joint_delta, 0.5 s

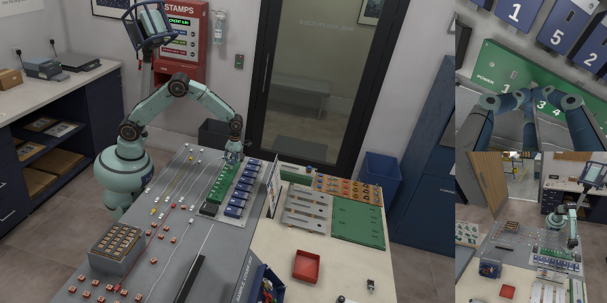R joints -14 30 90 -3 52 106, 517 126 961, 0 0 -100, -2 -100 0, 3, tips 0 -9 146, 9 4 146, -9 4 146. Torso joints 274. Base. Camera 880 -1430 2023, -21 82 -53, 95 29 8

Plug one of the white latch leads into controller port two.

R501518502499482501501t500499501i500501501m500502501 B500500500
